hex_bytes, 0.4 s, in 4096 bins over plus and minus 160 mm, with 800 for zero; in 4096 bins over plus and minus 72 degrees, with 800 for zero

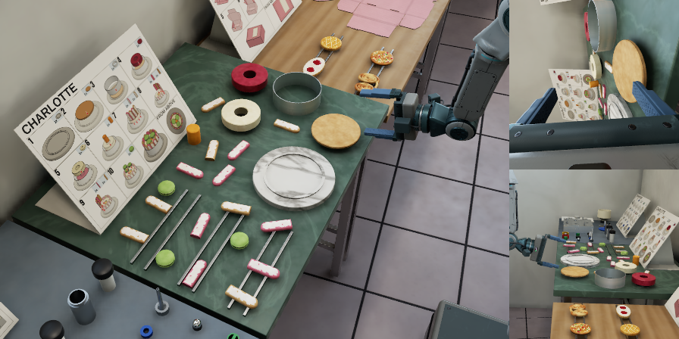R 273 965 1069, -89 23 39, 20 97 -10, 110. Base. Camera 1065, 0 74 67, 100 1 0

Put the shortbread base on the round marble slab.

7F082180180A7FB7F8000800800800
